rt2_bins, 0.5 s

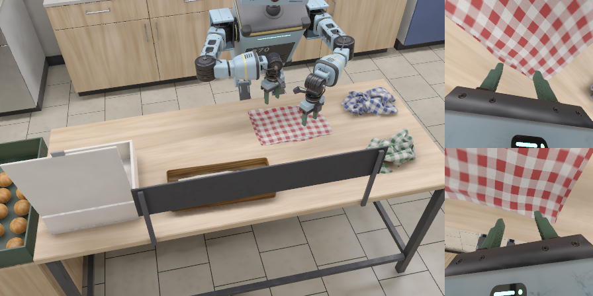R 429 -76 86, 1 1 -100, 46 -89 0, 60. L 623 47 90, -1 0 -100, -46 89 0, 60. Base. Camera 1966 -582 1386, -69 11 -71, 19 98 -3

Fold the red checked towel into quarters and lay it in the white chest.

0 124 163 106 131 121 61 117 139 90 103 128 128 62 115 128 128 128
